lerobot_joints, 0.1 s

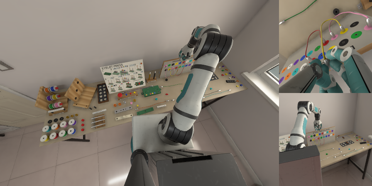R joints 26 43 71 4 60 -39, 676 -284 300, 11 1 -99, 98 19 11, 24, tips 0 28 100, 15 -5 147, 10 13 146, -12 12 147, -16 -5 147. Torso joints 789. Base. Camera 8 180 917, 48 -4 -88, -8 -100 0
{"j1.pos": 26.1, "j2.pos": 43.3, "j3.pos": 71.5, "j4.pos": 3.8, "j5.pos": 60.0, "j6.pos": -38.7, "grip.pos": 15, "thumb_x.pos": 0.0, "thumb_y.pos": 28.1, "thumb_z.pos": 100.2, "index_x.pos": 15.2, "index_y.pos": -5.1, "index_z.pos": 146.9, "middle_x.pos": 9.8, "middle_y.pos": 12.6, "middle_z.pos": 146.3, "ring_x.pos": -11.5, "ring_y.pos": 11.8, "ring_z.pos": 146.8, "little_x.pos": -15.6, "little_y.pos": -4.9, "little_z.pos": 146.8, "t1.pos": 789.1, "forward.pos": 0.0, "left.pos": 0.0, "turn_left.pos": 0.0}

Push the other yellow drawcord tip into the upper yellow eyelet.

{"j1.pos": 26.1, "j2.pos": 43.3, "j3.pos": 71.5, "j4.pos": 3.8, "j5.pos": 60.0, "j6.pos": -38.7, "grip.pos": 6, "thumb_x.pos": 0.0, "thumb_y.pos": 27.9, "thumb_z.pos": 100.8, "index_x.pos": 14.9, "index_y.pos": -5.0, "index_z.pos": 146.1, "middle_x.pos": -1.6, "middle_y.pos": 11.7, "middle_z.pos": 142.0, "ring_x.pos": 0.3, "ring_y.pos": 10.8, "ring_z.pos": 142.6, "little_x.pos": -15.3, "little_y.pos": -4.1, "little_z.pos": 146.0, "t1.pos": 789.1, "forward.pos": -0.1, "left.pos": 0.0, "turn_left.pos": 0.0}
